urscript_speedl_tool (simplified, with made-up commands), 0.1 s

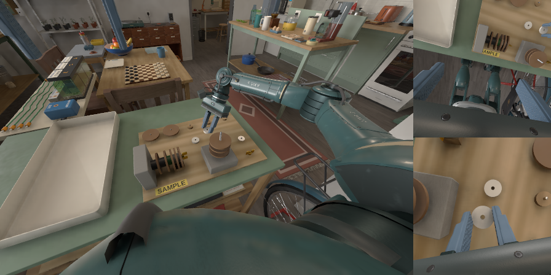R 4 409 445, -33 89 -32, -69 0 72, 31. L -196 60 254, 0 100 0, 93 0 37, 110. Base. Head -22 46. Camera 483, 0 73 69, 100 0 0

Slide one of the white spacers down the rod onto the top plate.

right: speedl(in_tool([0.133, -0.120, -0.148, -0.01, -0.04, 0.01]), a=5)
right: rq_move(198)
left: speedl(in_tool([0.000, 0.000, 0.000, 0.00, 0.00, 0.00]), a=5)
left: rq_move(0)
set_base([0.000, 0.000, 0.00])
set_head([0.00, 0.00])
